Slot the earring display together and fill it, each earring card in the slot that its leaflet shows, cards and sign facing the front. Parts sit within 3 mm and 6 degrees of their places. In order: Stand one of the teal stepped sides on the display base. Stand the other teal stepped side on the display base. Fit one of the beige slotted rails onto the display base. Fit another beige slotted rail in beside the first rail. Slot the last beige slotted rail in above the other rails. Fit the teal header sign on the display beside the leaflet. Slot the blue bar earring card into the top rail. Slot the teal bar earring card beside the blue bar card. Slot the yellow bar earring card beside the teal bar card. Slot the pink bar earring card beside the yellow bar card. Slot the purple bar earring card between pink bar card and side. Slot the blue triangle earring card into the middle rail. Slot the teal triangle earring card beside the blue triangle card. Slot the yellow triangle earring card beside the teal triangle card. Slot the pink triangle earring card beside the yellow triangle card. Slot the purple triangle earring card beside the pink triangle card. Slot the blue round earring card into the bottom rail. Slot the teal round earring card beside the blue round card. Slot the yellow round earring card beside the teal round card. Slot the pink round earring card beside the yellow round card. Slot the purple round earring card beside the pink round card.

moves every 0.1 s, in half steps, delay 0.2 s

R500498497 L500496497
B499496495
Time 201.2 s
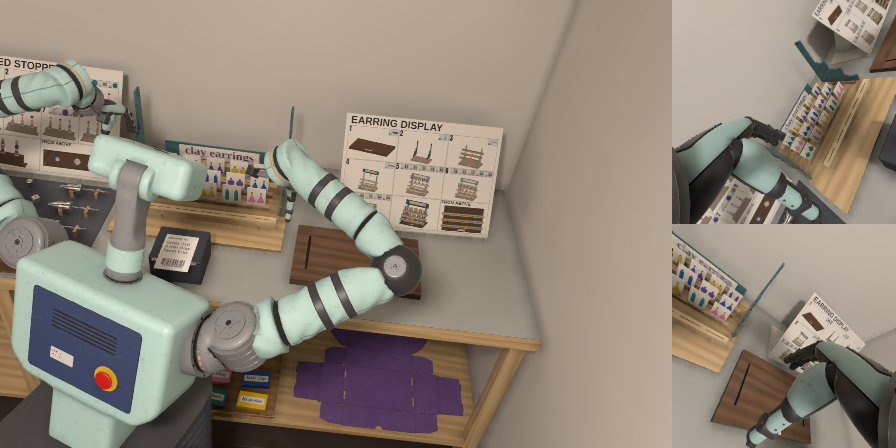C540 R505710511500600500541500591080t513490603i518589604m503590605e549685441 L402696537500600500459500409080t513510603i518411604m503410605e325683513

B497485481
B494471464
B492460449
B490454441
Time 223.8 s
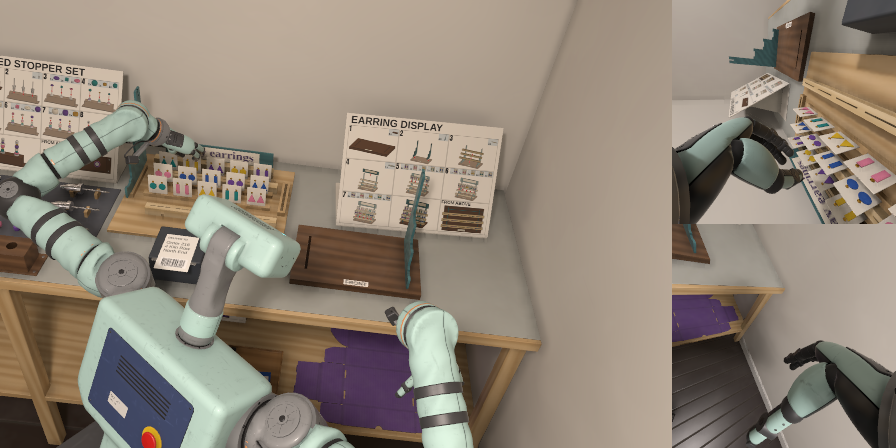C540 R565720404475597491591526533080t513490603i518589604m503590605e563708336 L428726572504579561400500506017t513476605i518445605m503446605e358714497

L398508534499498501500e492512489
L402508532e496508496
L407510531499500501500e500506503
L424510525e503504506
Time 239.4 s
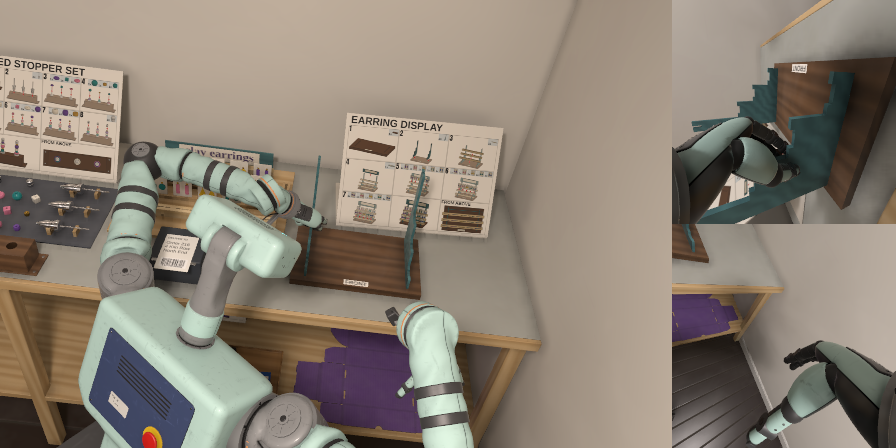C540 R565720404475596491591526532080t513490603i518589604m503590605e563708336 L514746537509577563402496518007t513469604i518448605m502450606e416707533

Li500501500m501499500
hold
hold
L497478486499496499500t500506500i500494500m500495500
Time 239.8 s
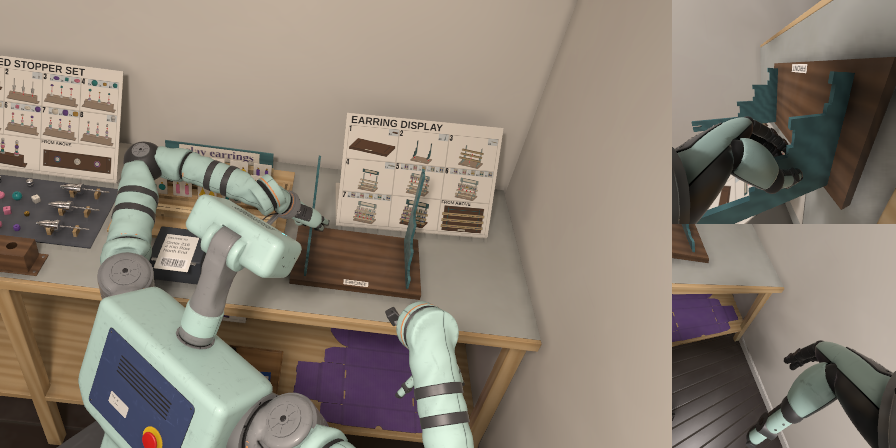C540 R565720404475596491591526532080t513490603i518589604m503590605e563708336 L514746537509577563402496518017t513475604i518446605m503445606e416707533

L497460472497492497500t500507500
L499452465494488497500
L499450462494486497500m500498500
L490452462496488499500
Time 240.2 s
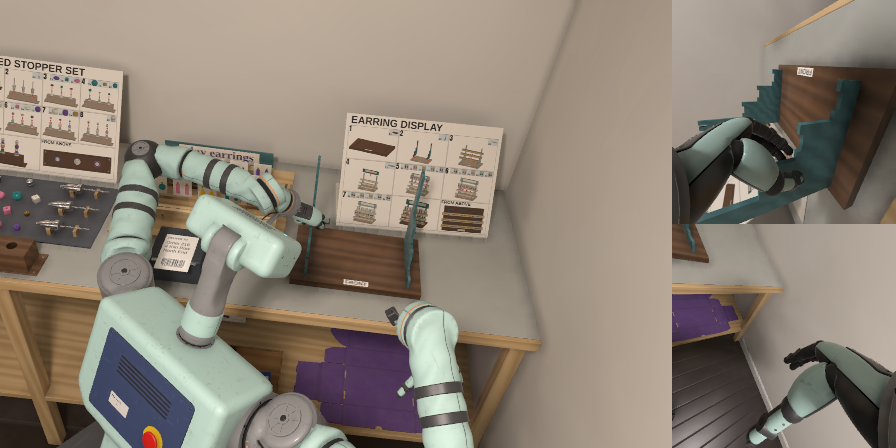C540 R565720404475596491591526532080t513490603i518589604m503590605e563708336 L513739532506579561401499512028t513481604i518440605m503440606e418703532

L479460465497490497500
L462476482496482496500
L449492500494472494500e472484491
L446504511493466493500
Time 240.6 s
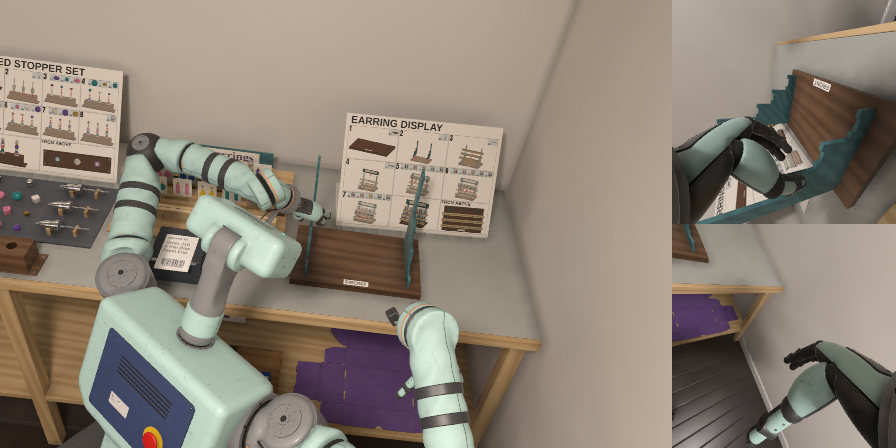C540 R565720404475596491591526532080t513490603i518589604m503590605e563708336 L510732526503580560400501504029t513482604i518440605m503440606e417698530

L446508517492464491500
L449510520490464493500
L452510523492464494500
L453510524493464493500
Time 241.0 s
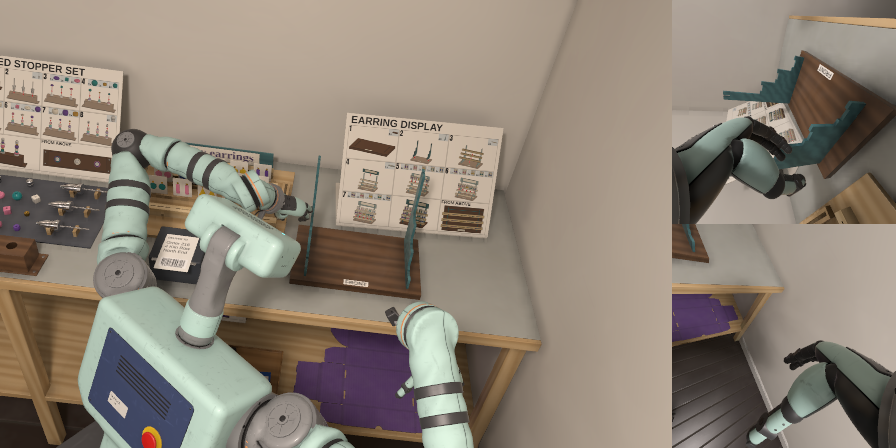C540 R565720404475596491591526532080t513490603i518589604m503590605e563708336 L499733528493584554403506478029t513482604i518440605m503440606e409696528

L452512525493464493500
L452512525493464493500
L453512527493464493500
L455514525492464491500
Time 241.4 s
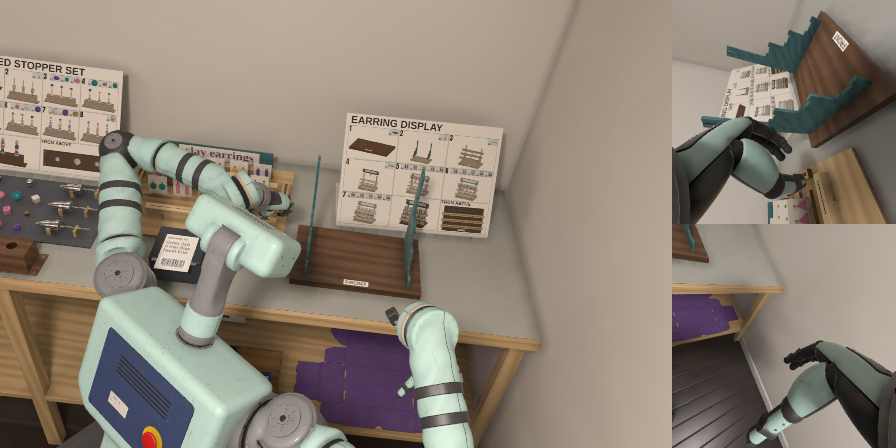C540 R565720404475596491591526532080t513490603i518589604m503590605e563708336 L488737534484587546413510452029t513482604i518440605m503440606e403698527

L453514527492462491500
L455514528493464493500
L455514528492464494500
L455516528493464493500
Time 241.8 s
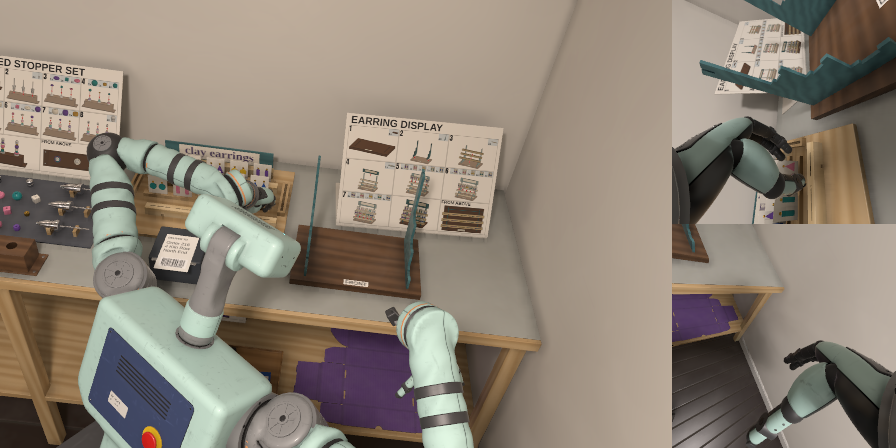C540 R565720404475596491591526532080t513490603i518589604m503590605e563708336 L478740539479591535430511429029t513482604i518440605m503440606e397699526

L455516528493464493500
L455516528493464493500
L455516528493464493500
L456518527493464493500
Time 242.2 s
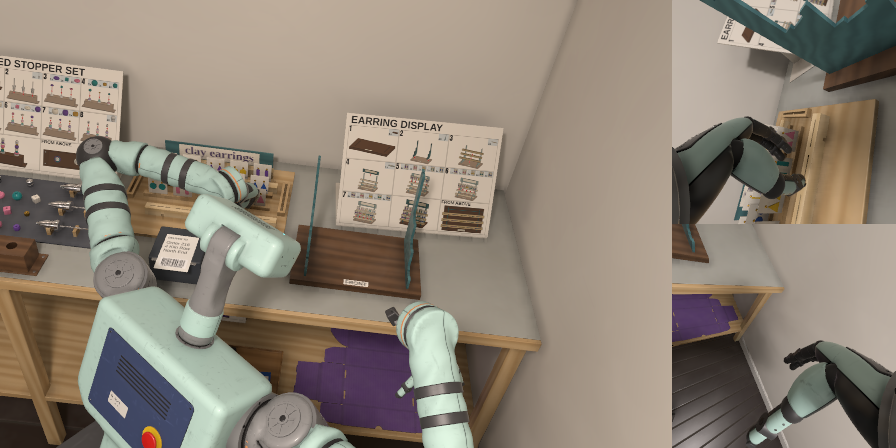C540 R565720404475596491591526532080t513490603i518589604m503590605e563708336 L468745546476594523453510412029t513482604i518440605m503440606e392702525

L456518527493464493500
L456518530492464491500
L455520528493466493500
L458522525496478496500
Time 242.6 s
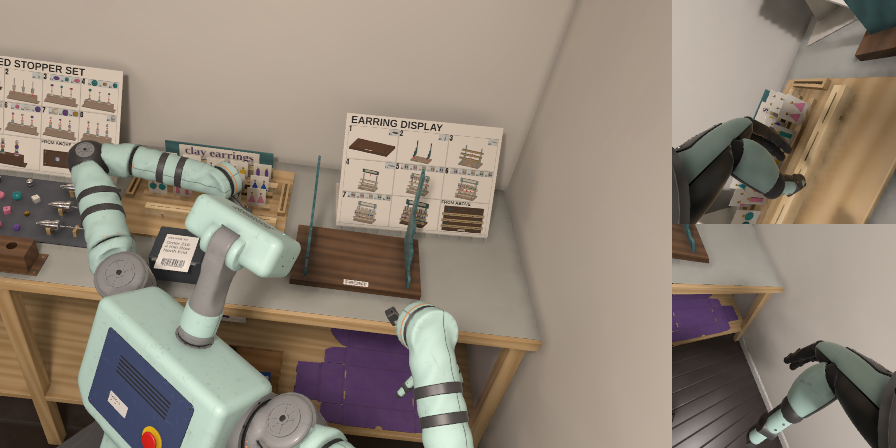C540 R565720404475596491591526532080t513490603i518589604m503590605e563708336 L458749552477597510480506402029t513482604i518440605m503440606e387704523

L462522521499490499500
L476514513
L492502503
hold
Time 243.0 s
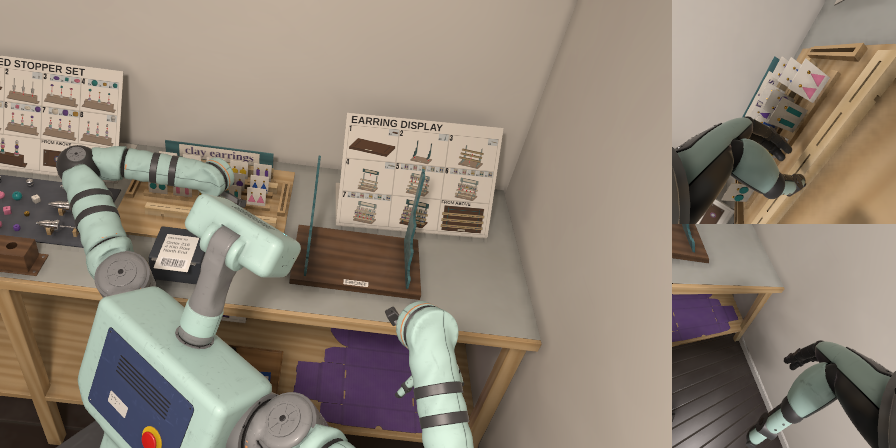C540 R565720404475596491591526532080t513490603i518589604m503590605e563708336 L450755557479598504494503400029t513482604i518440605m503440606e382706521

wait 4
L500498497
hold
hold
hold
L499508499
